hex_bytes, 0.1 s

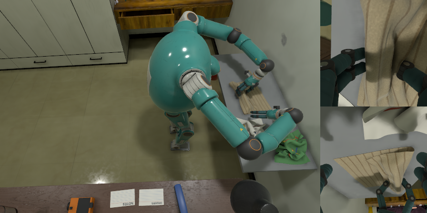R 561 938 518, -2 85 53, -100 -1 -2, 119, tips 0 -69 145, 12 68 147, -12 67 147. L 483 977 697, -32 94 -10, 92 33 22, 30, tips 0 31 146, 12 -15 147, -12 -16 146. Base. Camera 1840, -4 85 53, 100 5 0

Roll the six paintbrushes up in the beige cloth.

8008008008008008000EC8008008008008008008008008008047F47F986A7FE80EC63800800800800800800800800800800800800
